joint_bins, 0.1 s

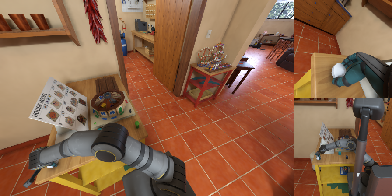R joints -49 43 15 78 -47 31 53, 384 500 19, 2 1 -100, 78 63 3, 42, tips 14 13 106, 18 69 106, 3 67 106. Torso joints 473. Base. Camera 16 123 614, 68 -33 -65, -43 -90 0

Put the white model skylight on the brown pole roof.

129 126 129 128 129 129 126 87 128 128 128 128 128 128 128 128 128 128 128 128 128
